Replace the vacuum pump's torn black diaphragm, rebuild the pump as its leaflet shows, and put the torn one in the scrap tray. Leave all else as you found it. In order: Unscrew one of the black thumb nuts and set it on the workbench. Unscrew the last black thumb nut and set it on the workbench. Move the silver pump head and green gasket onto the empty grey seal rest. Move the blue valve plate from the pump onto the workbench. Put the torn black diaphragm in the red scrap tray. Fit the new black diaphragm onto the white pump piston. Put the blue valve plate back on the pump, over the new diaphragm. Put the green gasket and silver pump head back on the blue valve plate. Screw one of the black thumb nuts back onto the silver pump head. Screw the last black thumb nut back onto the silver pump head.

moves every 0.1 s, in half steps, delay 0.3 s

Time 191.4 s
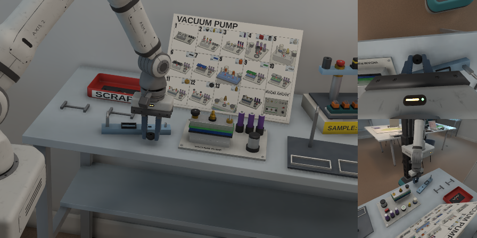C528 R493708617500600500401500516024e449574581

R554436506500454500500
R574468506499418498500
R594490508497400499500
R606496510497396499500
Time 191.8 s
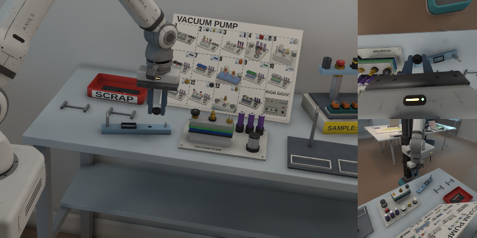C528 R499689618500600500400500502024e444568574

R610500510500394500500
R612500508500394500500
R612500508499396498500
R608500509501398497500
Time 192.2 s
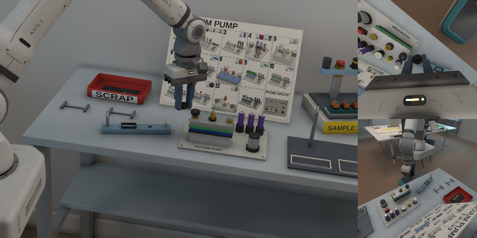C528 R517688620500600499419499441024e452574576

R590500508501408497500
R570502506499426498500
R543510504499456498500
R523520503
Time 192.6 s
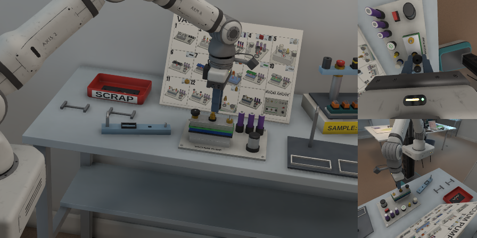C528 R542688621500600500488500401024e468590579

R509516501
R503506501500500500500
R500500500
hold
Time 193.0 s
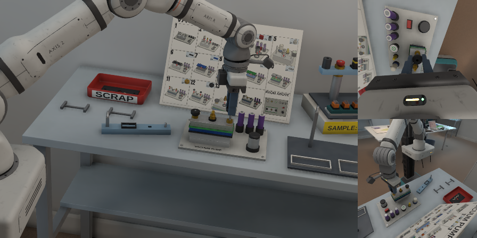C528 R548691622500600500507500400024e472597580

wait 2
R500502500
R500506500
R500510500
R500510500
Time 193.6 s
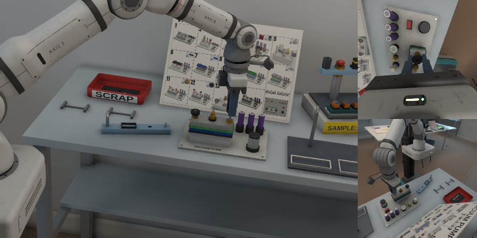C528 R548691622500600500508500400024e473597580

R500510500
R500510500
R500512500
R500508500
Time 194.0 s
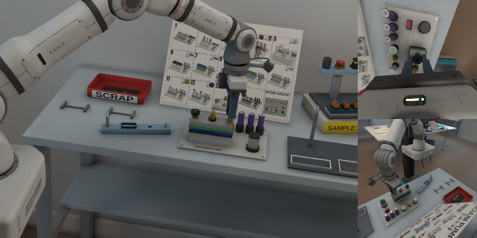C528 R548693622500600500508500400024e473598580

hold
hold
R500500500502548499500
R500502500502598499500
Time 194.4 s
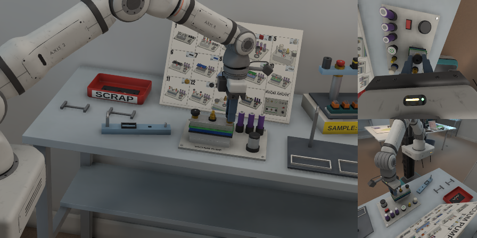C528 R548695622500600500508500400024e474599580

R500502500502620499500
R500502500502622499500
R499502498502622499500
R499502498502622499500
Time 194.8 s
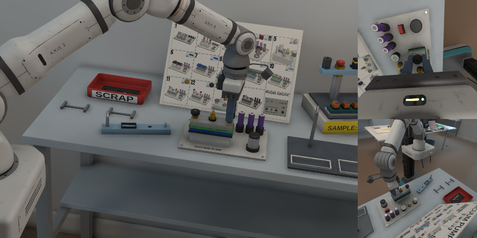C528 R548695622500600500454499411024e474599580

R499502498502622499500
R499502498502622499500
R499502498502622499500
R499502498502622499500
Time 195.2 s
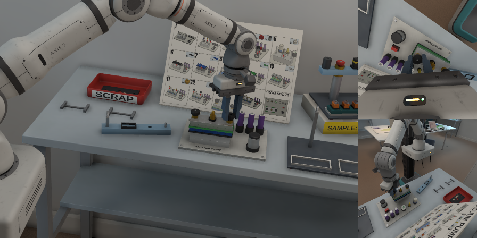C528 R548695622500600499402499480024e474599580

R497502499502624499500
R497502499502624499500
R497502499502622499500
R498502501502622499500
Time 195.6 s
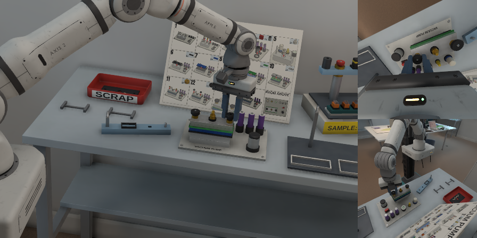C528 R548695622500600500423500563024e474599580

R498502501502622499500
R498502501502622499500
R498502501502622499500
R498502501502622499500
